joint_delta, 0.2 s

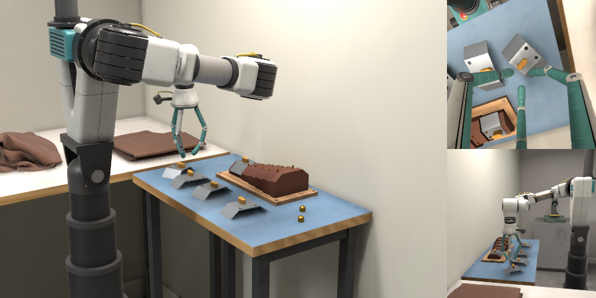R joints 77 -4 -92 102 76 -92 66, 390 227 921, 0 0 -100, 76 65 0, 32, tips 0 -22 199, 19 11 199, -19 11 199. Torso joints 410. Camera -468 -1451 1486, 49 83 -28, 86 -51 -1

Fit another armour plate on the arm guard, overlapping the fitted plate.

R494484486498492509464500t500499500i500500500m500500500
